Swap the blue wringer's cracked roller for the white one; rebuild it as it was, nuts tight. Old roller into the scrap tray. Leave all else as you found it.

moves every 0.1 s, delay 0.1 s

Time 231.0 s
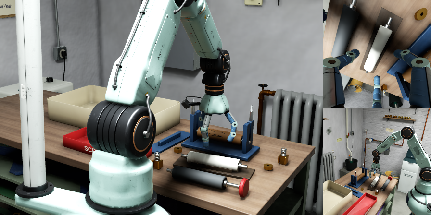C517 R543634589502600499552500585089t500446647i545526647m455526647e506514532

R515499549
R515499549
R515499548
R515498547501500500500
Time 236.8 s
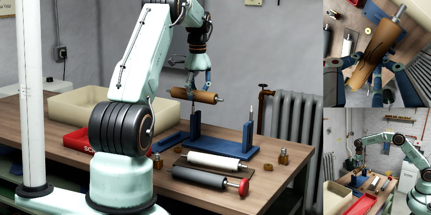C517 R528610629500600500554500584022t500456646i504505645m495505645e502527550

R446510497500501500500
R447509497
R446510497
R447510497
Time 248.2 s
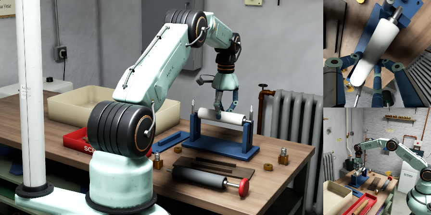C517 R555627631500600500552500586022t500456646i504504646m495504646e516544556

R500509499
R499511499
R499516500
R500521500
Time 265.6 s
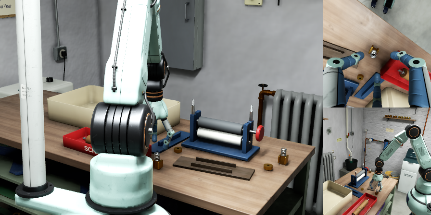C517 R493639586500600500415500553069t500457646i537522646m464521646e487509532

R500510500500499500500
R500520499
R500525499
R500526500
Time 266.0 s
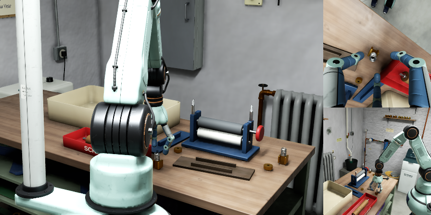C517 R493645586500600500414500552069t500457646i537522646m464521646e487511535

R500522500
R500515500
R500507499
R500502499
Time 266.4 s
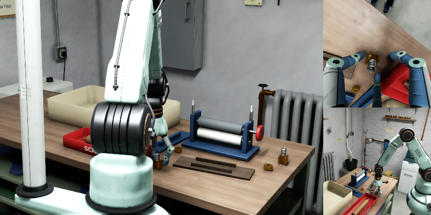C517 R493653586500600500414500552069t500457646i537522646m464521646e488517542

R500500500
hold
Rt500505500i491494500m509495500
Ri489493503m511494503
Ri489493503m511494503
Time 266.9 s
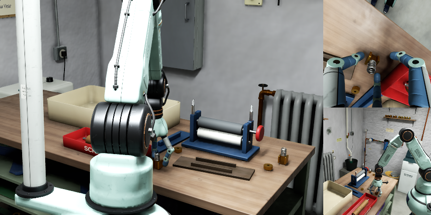C517 R493653586500600500414500552063t500459646i534520647m467519646e488517542

Ri487493502m512493502
Ri484491499m515491499
Ri484491497m515491497
hold
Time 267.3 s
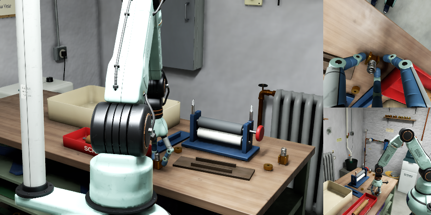C517 R493653586500600500414500552038t500462646i518511649m481511649e488517542

hold
hold
hold
Rm501499500
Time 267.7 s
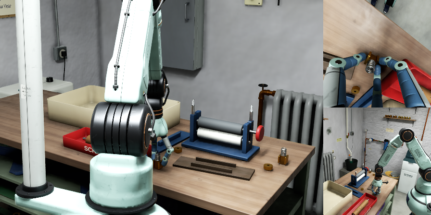C517 R493653586500600500414500552026t500462646i511506647m489506646e488517542

Rt500504500i495497500m504498500
hold
Rt500504500m504497500
Rt500499500i500500499m504497500
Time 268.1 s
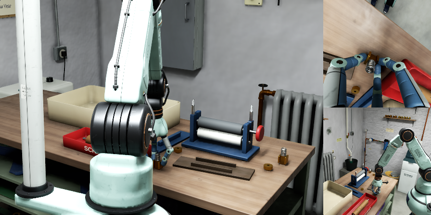C517 R493653586500600500414500552021t500464647i508505648m492506647e488517542

Rt500501500i499498499
Rt500508498i490493494m508495494
Rt500515496i482489489m515490489
Rt500520493i477487483m520488483
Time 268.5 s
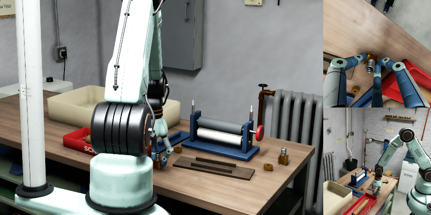C517 R493653586500600500414500552018t500464647i506504647m494504647e488517542

Rm520488485
hold
hold
R500488501
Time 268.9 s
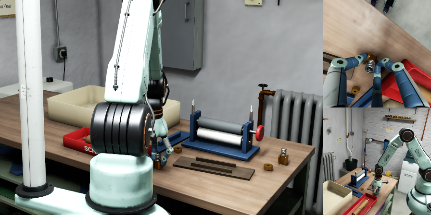C517 R493654586500600500414500552015t500466646i505504646m494503646e488517542

R501476503
R506466509
R511461518
R517461528499499500500
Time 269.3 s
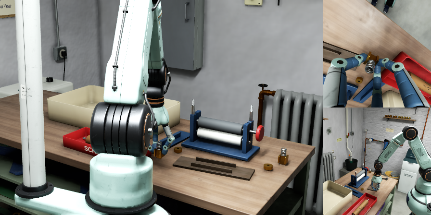C517 R495642589500600501415500552015t500466646i505504646m494503646e488513536

R521467534
R522470537
R522472537500500499500t500518494
R523472537
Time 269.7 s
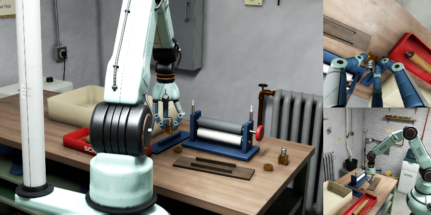C517 R504627604500600499414501551015t500466646i505504646m494503646e490512536

R524471538500500499500
R523472537
R522472538
R523472538500500499500
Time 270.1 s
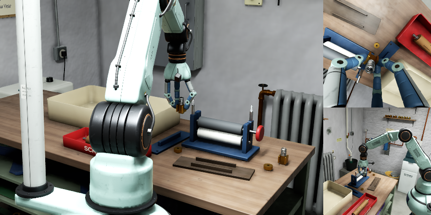C517 R514614620501600499414502551015t500466646i505504646m494503646e494518542

R523473538
R523481539
R523493538
R515516525
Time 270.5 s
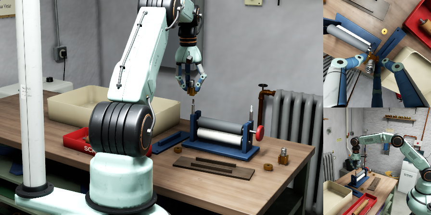C517 R524604637502600498414502551015t500466646i505504646m494503646e499530553

R506535510
R501535502501499499500
R500526500
R499513500
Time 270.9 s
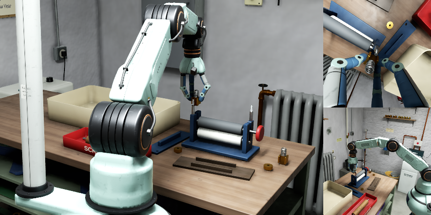C517 R527617641502600498413503550015t500466646i505504646m494503646e502540560

R500503500
hold
hold
R500500500
R500502500500501500500
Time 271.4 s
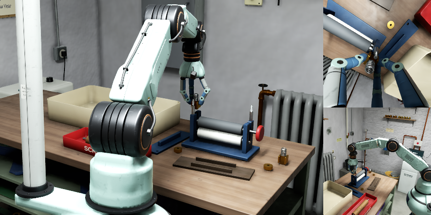C517 R527619641502600499413503550015t500466646i505504646m494503646e502541561

R500504500
R500505500500501500500
R500505500
R500505500
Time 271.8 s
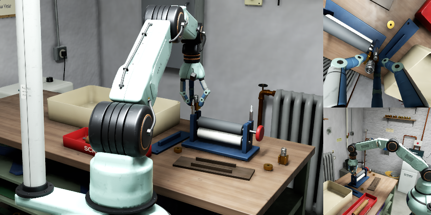C517 R527621641502600499414503551015t500466646i505504646m494503646e502541561

R500505500
R500505500
R500505500
R500505499
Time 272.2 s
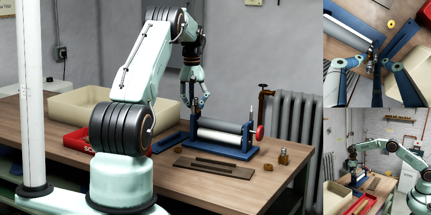C517 R527623642502600499414503551015t500466646i505504646m494503646e502542561

R500506499
R500505500
R500505500
R499505500
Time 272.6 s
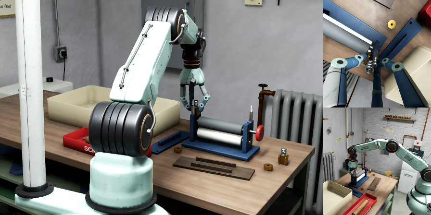C517 R527625641502600499414503551015t500466646i505504646m494503646e502542562

R500505500
R500505500
R500505500
R500505500
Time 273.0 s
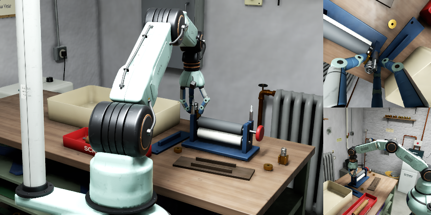C517 R527628641502600499414503551015t500466646i505504646m494503646e502543562

R500505500
R500504500
R500506500
R500500500i480487485
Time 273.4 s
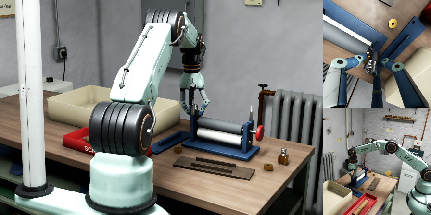C517 R527629642503600499414503551015t500466646i505504646m494503646e502544562

hold
hold
hold
hold
R500500500
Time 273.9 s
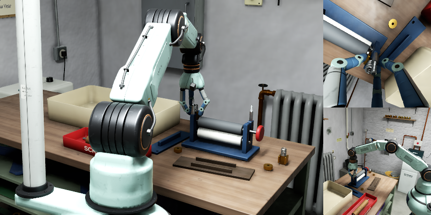C517 R527629642502600499414503551016t500465646i505504646m494504646e502544562

Rt500510497i488493492m511493492
R499500500t500501500i499499500m501499500
Rt500498500i502501500m498501500
Rt500496500i504502500m497502500
R500494500t500492500i512506500m489507500
R501483500t500478500i530516500m472516500
R502469500500503500500t500483500m473515500
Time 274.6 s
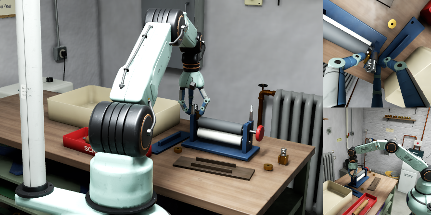C517 R527627641502600499414503551030t500459646i511507646m488507646e502543562

R503457498500509500500t500492500i521512500
R512457493500519500500t500504500
R527468483500531500500t500509500m496502500
R540482476500539500500t500510500
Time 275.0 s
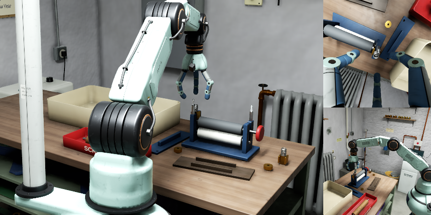C517 R533609638502600498433503574073t500450647i536521647m464521646e504537557

R544493472500541500500
R546499470500542500500
R546501471500541500500t500502500
R547501471500542500500
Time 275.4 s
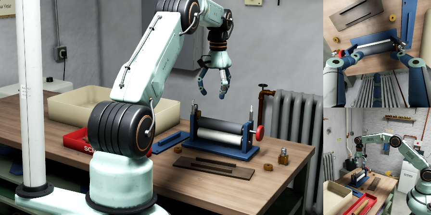C517 R550607627500600498481502598070t500456647i537521647m463521647e510534552

R547501470500542500500
R546502470500541500500
R545502471500541499500
R546501471500541499500
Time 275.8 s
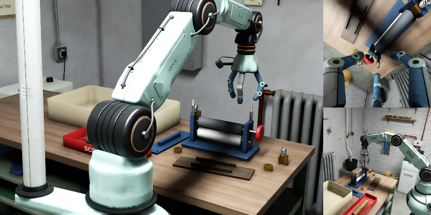C517 R571608614499600499544502590069t500457647i537521647m463521647e520533546

R546501471500540499500
R546503471500542499500
R544508472500541499500
R541517474500541499500
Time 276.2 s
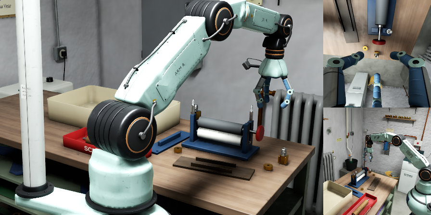C517 R594610599499600500592501539069t500457647i537521647m463521647e533538539

R533531479500541499500
R523543485500542499500
R511550492500541499500
R503547498500537499500
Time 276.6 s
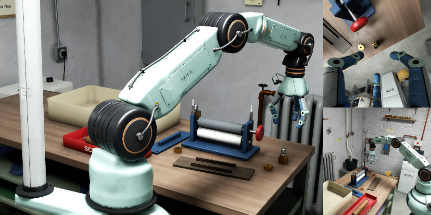C517 R605624593499600500599501484069t500457647i537521647m463521647e539543538

R500537500500529499500
R500525500500519500500
R500511500500508500500
hold
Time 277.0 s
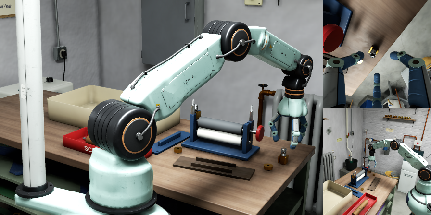C517 R605639592499600500586501448069t500457647i537521647m463521647e542549540

hold
R499510500
R500520500
R500526500
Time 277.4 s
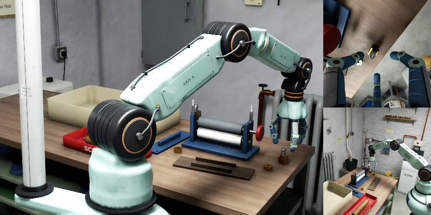C517 R605642592500600500586500448069t500457647i537521647m463521647e542550540

R500526500
R499522500
R500514500
R500508499
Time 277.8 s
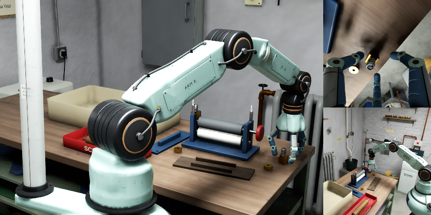C517 R605652593500600500586501448069t500457647i537521647m463521647e544555541

hold
R500500500
hold
Rt500505500i493495500m507496500
Ri496497502m504498502
Ri496497502m504498502
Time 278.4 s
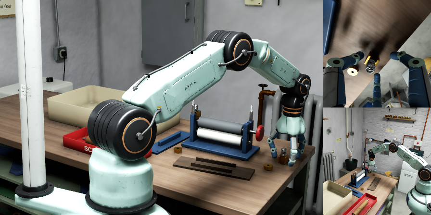C517 R605653592500600500586500448068t500458647i536521647m464521647e544556541

Ri495498502m505498502
Ri495498502
Ri495497501m504497501
Ri494497501m505497501
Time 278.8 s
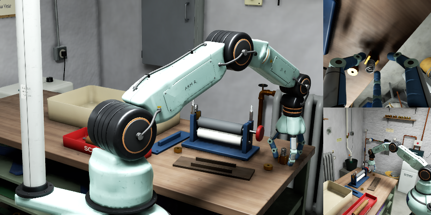C517 R605653592500600500586500448056t500462647i530518649m470518649e544556541

Ri493496500m505497501
Ri493496499m506496500
Ri492495499m507496499
Ri492495498m508496499
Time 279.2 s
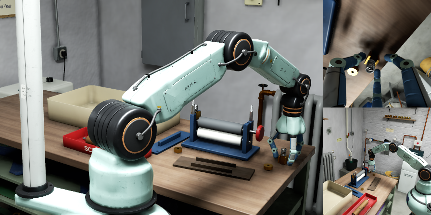C517 R605653592500600500586500448047t500462647i523514650m475514650e544556541

Ri492495499m508496499
Ri492495498m507496499
Rt500505500i492495498m509494498
Ri492496498m509495498
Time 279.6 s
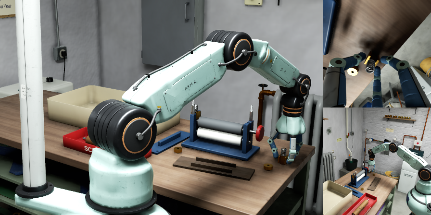C517 R605653592500600500586500448033t500462647i514508648m484510649e544556541

Rt500505500i494496499m508495498
Rt500500499i495497500m506496499
Ri495496499m501499499
Rt500506499i495496497m505496497
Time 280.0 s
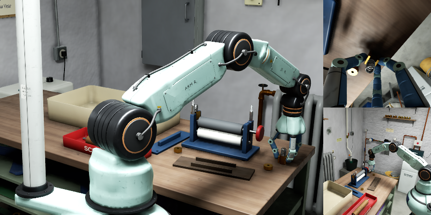C517 R605653592500600500586500448021t500465647i508505647m492505647e544556541

Rt500514497i488492491m512493492
Rt500520494i481488484m520488485
Rt500520494i480487484m521488485
Rt500519493
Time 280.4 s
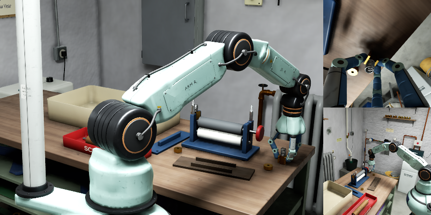C517 R605653592500600500586500448016t500466647i505504646m494504646e544556541

Rt500520493i481488485
hold
hold
R500489500
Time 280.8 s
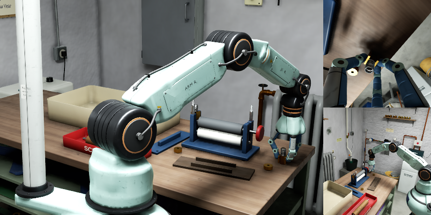C517 R605653592500600500586500448015t500466647i505504646m494504646e544556541

R499477501
R497466502
R493458505
R488455509499500501500
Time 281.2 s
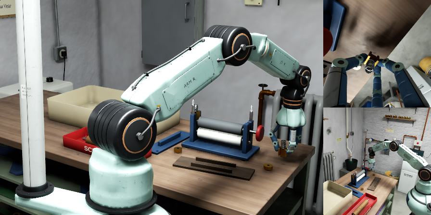C517 R604642593500600501586500448015t500466647i505504646m494504646e541549540

R482456513
R477461516500500501500
R474463518
R472465519500500501500
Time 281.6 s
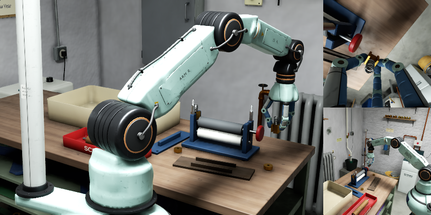C517 R597625598499600500586501449015t500466647i505504646m494504646e536542540

R471466520500500502500
R470468521
R471474521
R480500514
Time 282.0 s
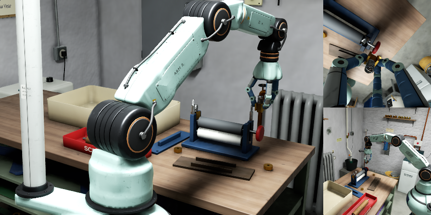C517 R583610607497600500586502449015t500466647i505504646m494504646e528536542

R490524507
R497530502
R500522500
R500512499
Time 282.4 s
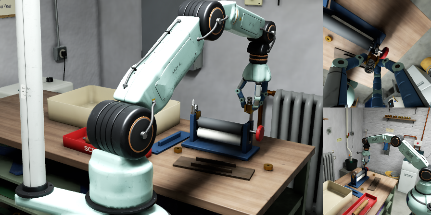C517 R578616611497600500586502448015t500466647i505504646m494504646e526537545

hold
R500500500
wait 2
R500502500500500501500
R500504500500499501500
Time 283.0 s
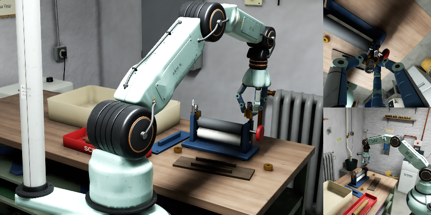C517 R578619611497600500586503448015t500466647i505504646m494504646e526538545

R500505500500498500500
R500505500499498500500
R500505500
R500505500
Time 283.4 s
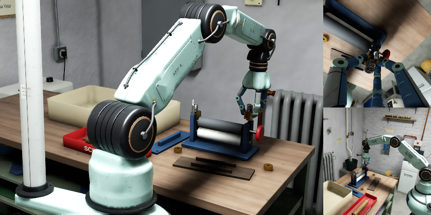C517 R578622611496600499587503450015t500466647i505504646m494504646e527539546

R500505500
R500505500
R500505500
R500505500
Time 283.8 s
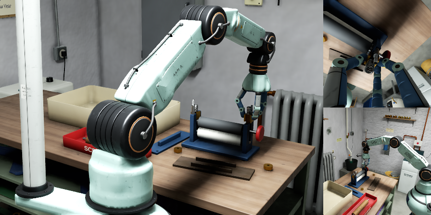C517 R578624611496600499587503451015t500466647i505504646m494504646e527540546

R500506500
R500505500
R499505500
R499505500
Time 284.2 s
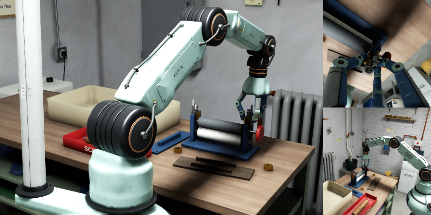C517 R578626611496600499587503450015t500466647i505504646m494504646e528541547

R500505500
R500505500
R500505500
R500505500
